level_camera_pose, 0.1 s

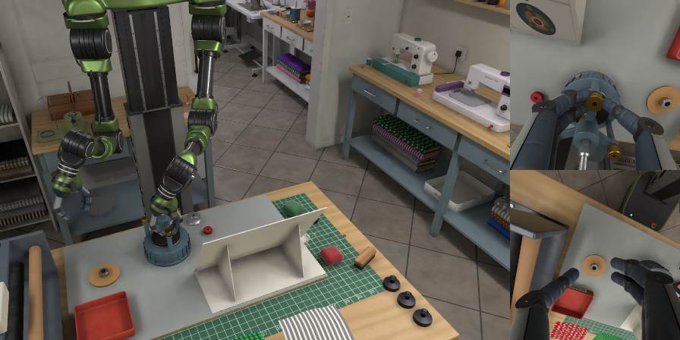R -596 886 1096, 0 100 1, 60 -1 80, 45, tips 0 -32 145, 12 30 146, -12 30 146. L -299 967 1093, 0 100 1, -86 1 -50, 16, tips 0 18 145, 12 -15 146, -12 -15 146. Base. Camera 1971, 0 55 83, 100 0 0
R351721524500600501560499580045t500500500i500500500m500500500 L425742523500600501414501450016t500500500i500500500m500500500 B500500500

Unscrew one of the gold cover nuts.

L425742523500600500455500411001t500492497i500506498m500507498
